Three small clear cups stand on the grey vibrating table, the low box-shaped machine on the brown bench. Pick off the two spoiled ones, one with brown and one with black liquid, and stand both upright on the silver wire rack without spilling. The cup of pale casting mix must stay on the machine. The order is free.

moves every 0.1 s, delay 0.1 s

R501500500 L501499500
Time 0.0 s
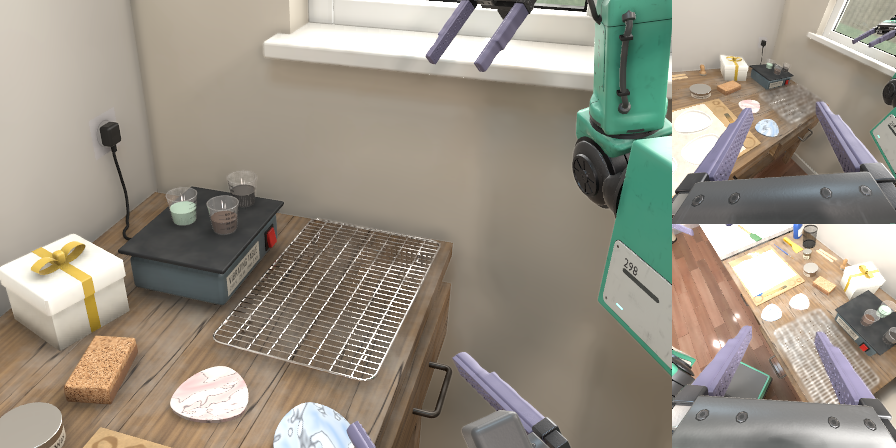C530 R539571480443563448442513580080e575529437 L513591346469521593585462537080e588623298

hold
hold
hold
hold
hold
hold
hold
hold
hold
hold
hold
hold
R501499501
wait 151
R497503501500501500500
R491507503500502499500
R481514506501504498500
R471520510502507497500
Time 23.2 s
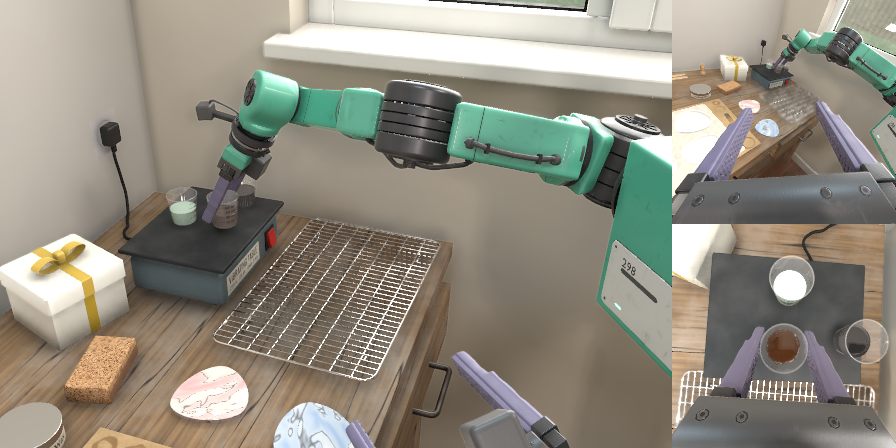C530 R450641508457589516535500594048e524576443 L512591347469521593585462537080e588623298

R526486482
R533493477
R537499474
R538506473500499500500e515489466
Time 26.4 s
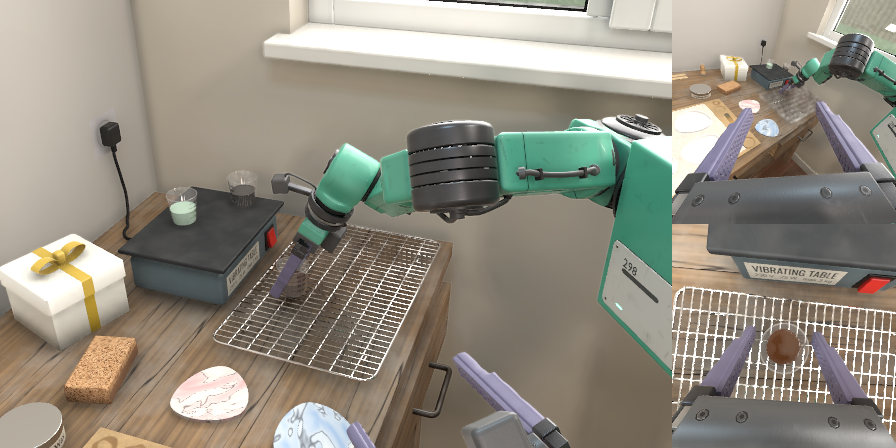C530 R478663488457589516534500594071e530579416 L512591346469521593585462537080e588623298

hold
R501493501
R500486502500500501500
R500477502
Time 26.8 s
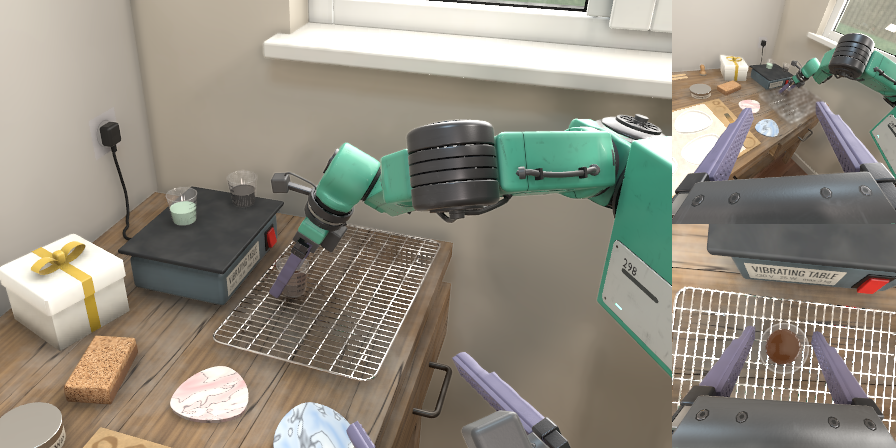C530 R478662488457589516534499594071e530578416 L512591346469521593585462537080e588623298

R500468503
R497463511500501500500
R492463521499503500500e499481516
R488470532499505500500e494486526
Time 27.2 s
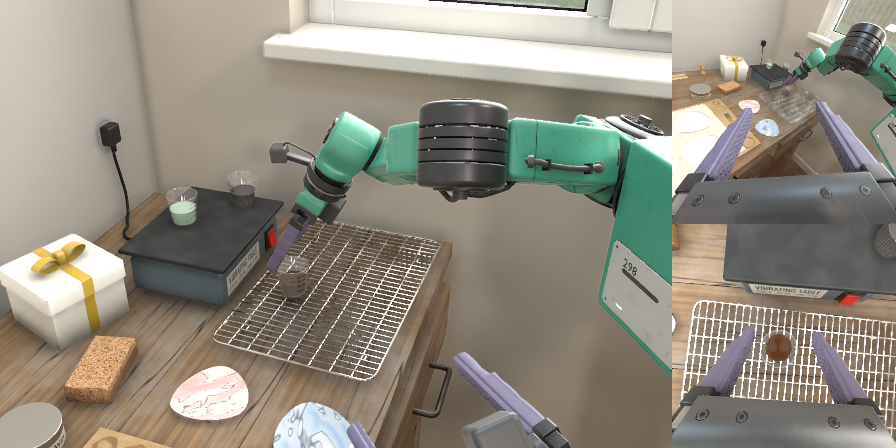C530 R477649490456588517535500594071e532571416 L513591346469521593585462537080e588623298

R485477541500506500500e491494532
R483480545500507501500e490499535
R484482545500508501500e491503536
R485483542501507501500e493505536
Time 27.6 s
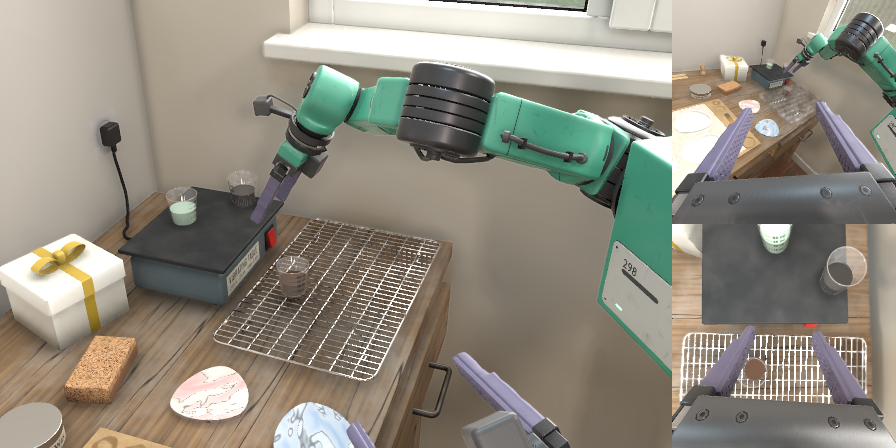C530 R471638507457588520543500590071e529568430 L512591346469521593585462537080e588623298

R486484538501506501500
R488486531501504501500
R490489524500503501500
R494493516
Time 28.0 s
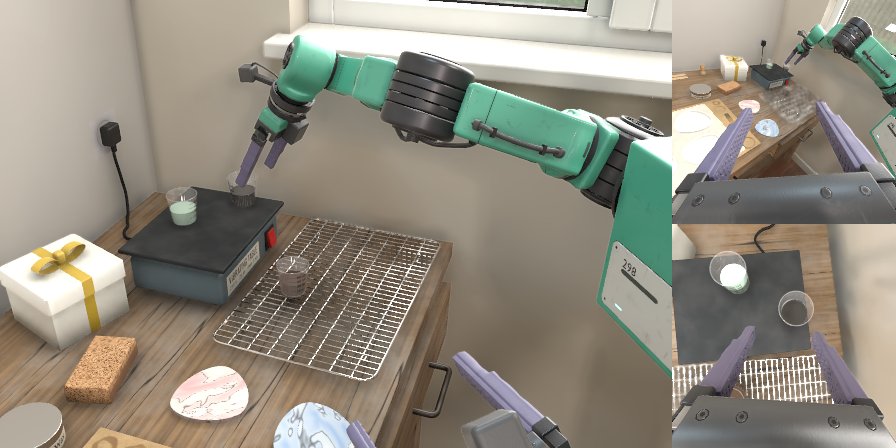C530 R464632524460588524551500586071e526570445 L512591347469521593585462537080e588623298

R497495510
R499497504501500501500
R500498500
hold
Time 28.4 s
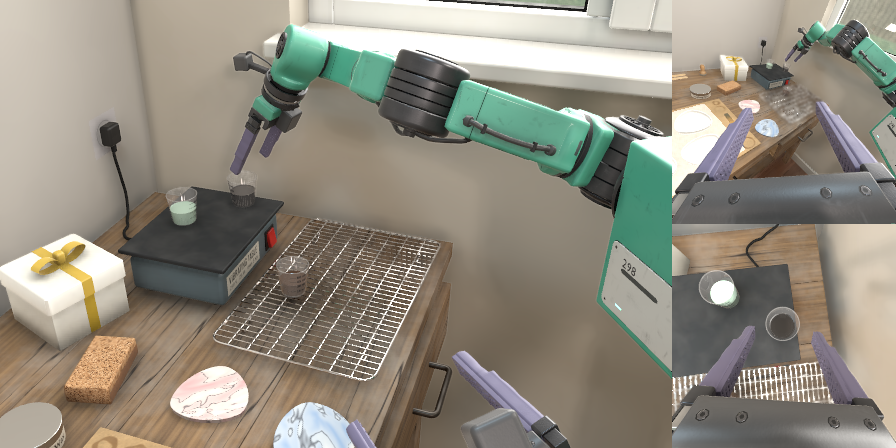C530 R462630529459588525553500585071e526571451 L512591347469521593585462537080e588623298

hold
hold
hold
hold
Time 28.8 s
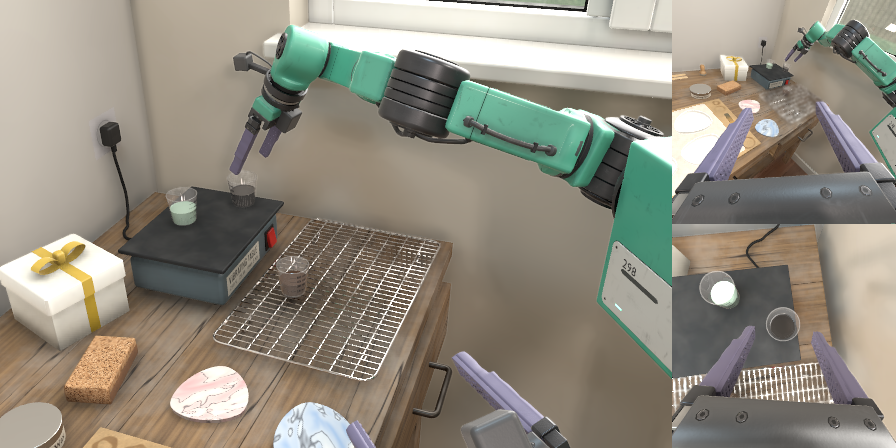C530 R462630529459588525553500585071e526571451 L512591347469521593585462537080e588623298

hold
R499504501
R495511503500500500497
R491520506
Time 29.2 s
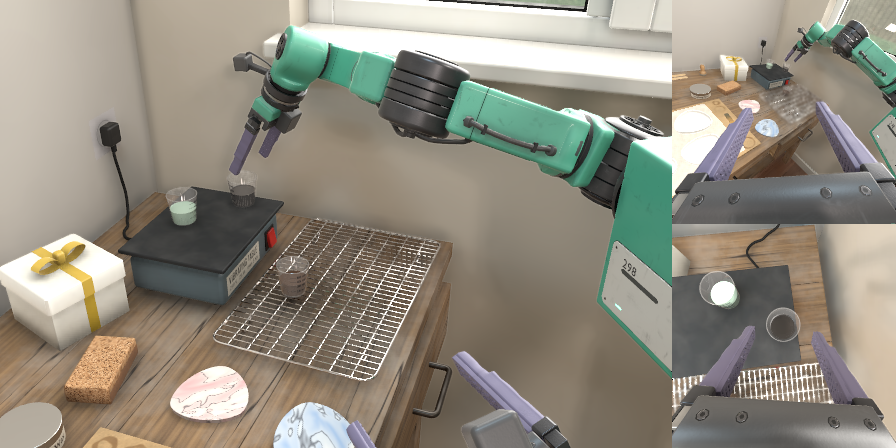C530 R462631529459588525553500585071e526572451 L513591347469521593585462537080e588623298

R489526508500501500500
R489526507
R491521505500500501497
R495513503
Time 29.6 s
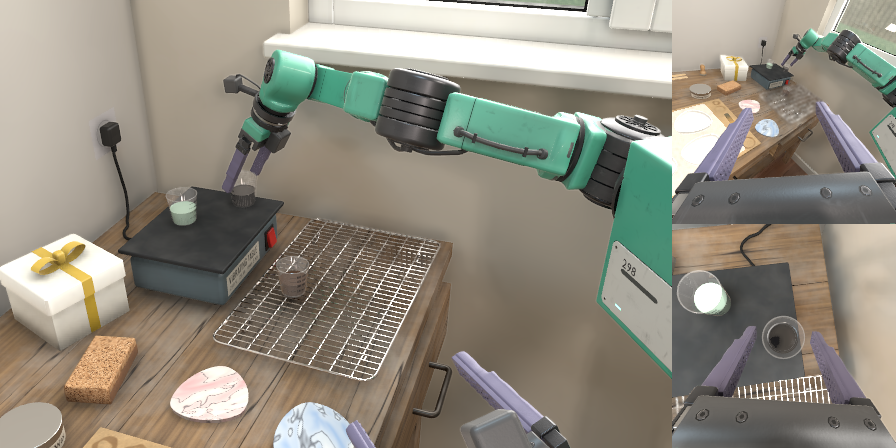C530 R457641532460588525553500585068e525579457 L512591347469521593585462537080e588623298

R498506502501500501497
R500502500
R500500499500500500497
hold
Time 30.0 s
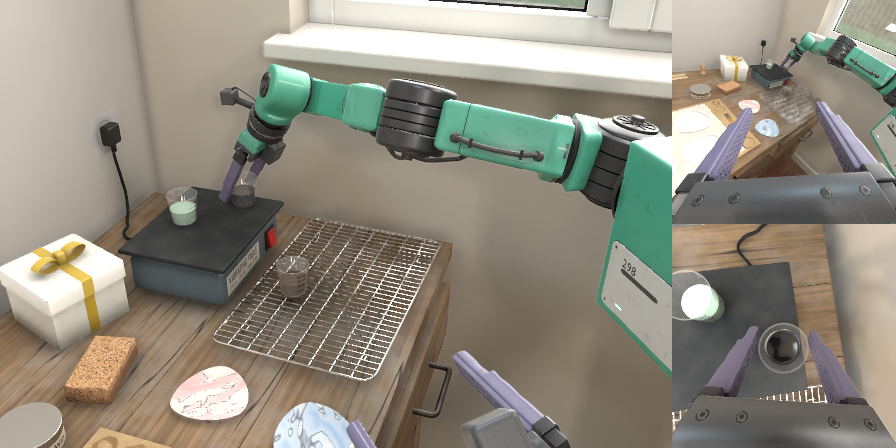C530 R455646533459588526553500585062e525582460 L512591347469521593585462537080e588623298

R502499500500500500497
hold
R501498499500500500497
hold
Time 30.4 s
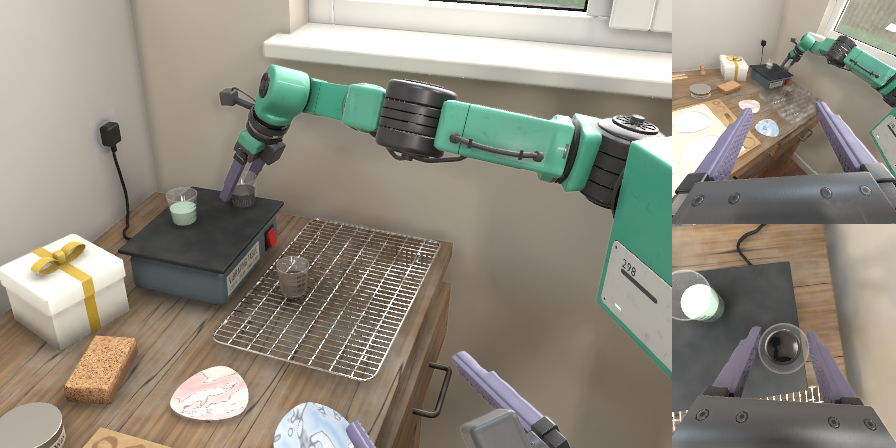C530 R455646533460588525553500585056e526582460 L512591347469521593585462537080e588623298

R502499500500500500497
hold
hold
hold
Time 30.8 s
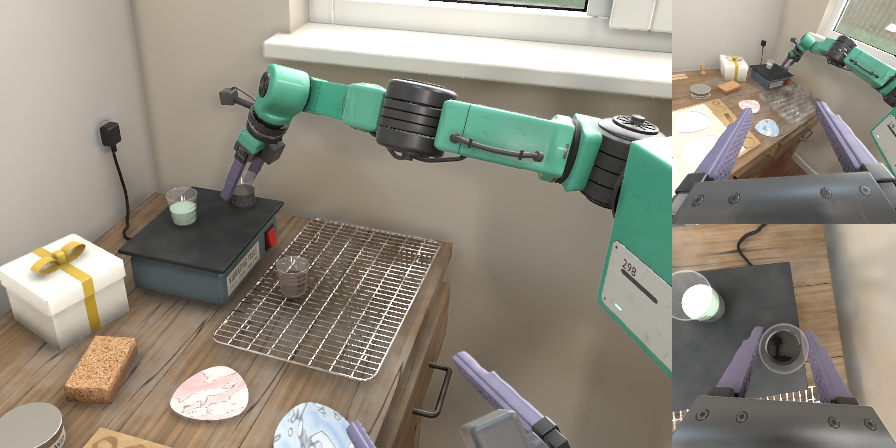C530 R455646533460588525553500585051e526582460 L512591347469521593585462537080e588623298

R501499499500500500497
R501499499500500500496
R501498499500500500509
R501495500500500500497
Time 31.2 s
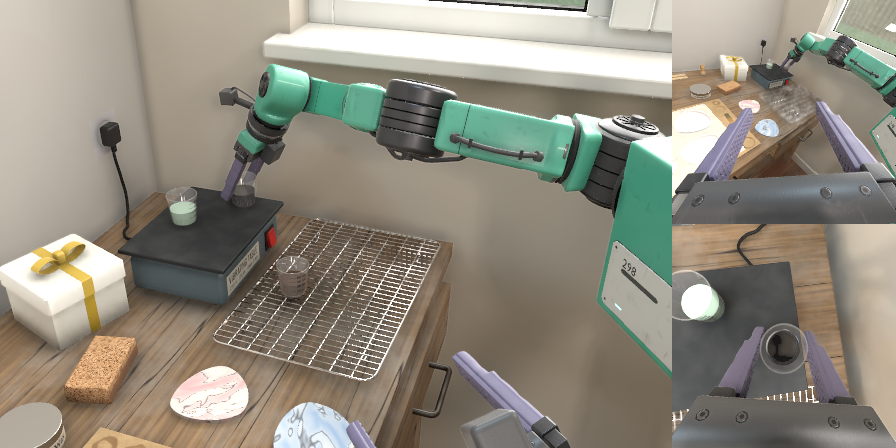C530 R455646533460588525553500585049e526582460 L512591347469521593585462537080e588623298

R501489500500500501496
R504481498500500501509
R509475494500500500497
R518478488
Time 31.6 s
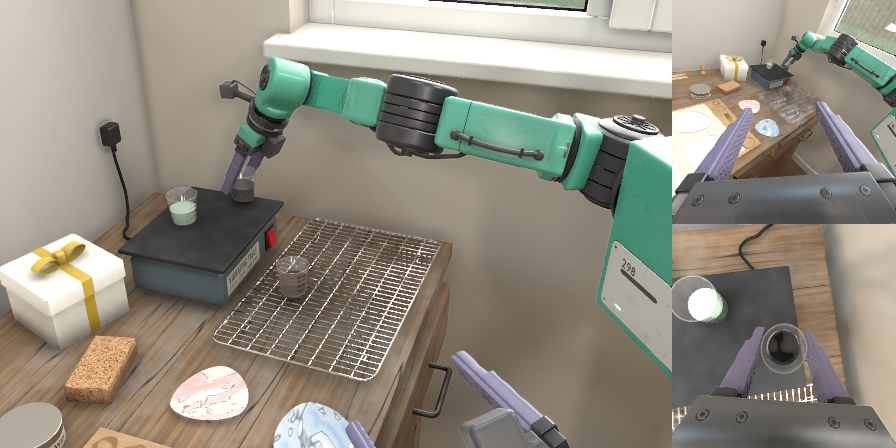C530 R455641533459588525553500585047e526580459 L512591347469521593585462537080e588623298

R527486483
R535493478500501500509
R541498475
R542504474500500499497
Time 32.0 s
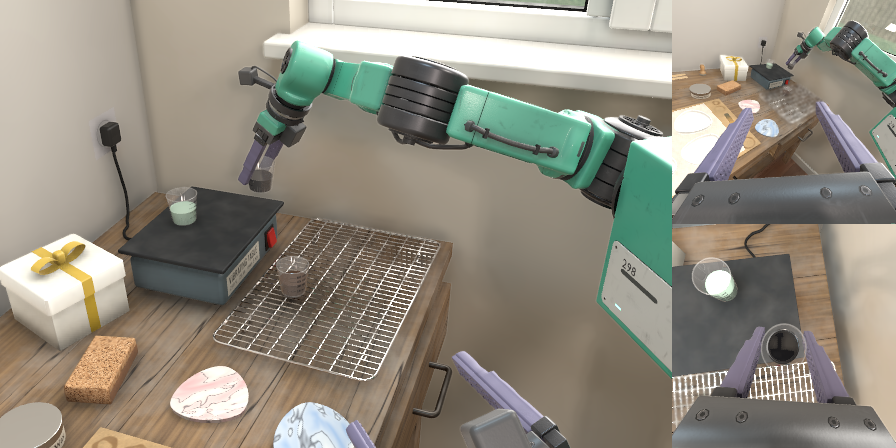C530 R466635526459587526554501584047e526571446 L512591347469521593585462537080e588623298

R541510475500500499509
R535520479500501499500
R527530484
R517535490
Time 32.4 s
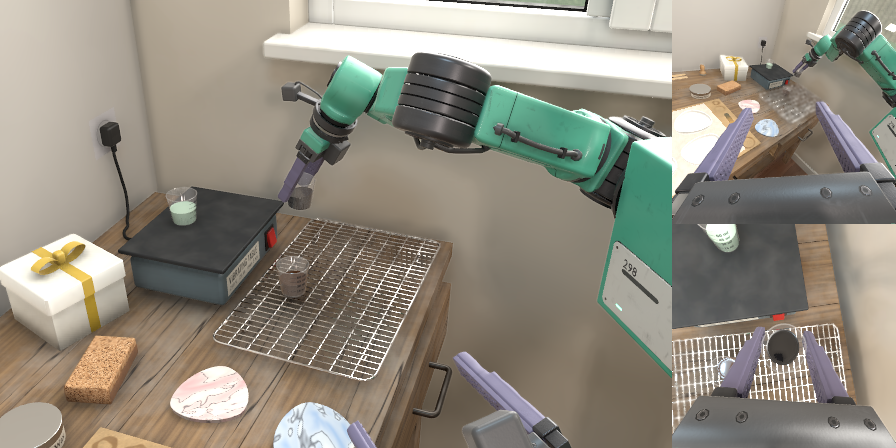C530 R483639515459587526554500584047e529567431 L513591346469521593585462537080e588623298

R509536496
R504532499e494514504
R502527500500501500500
R501521500
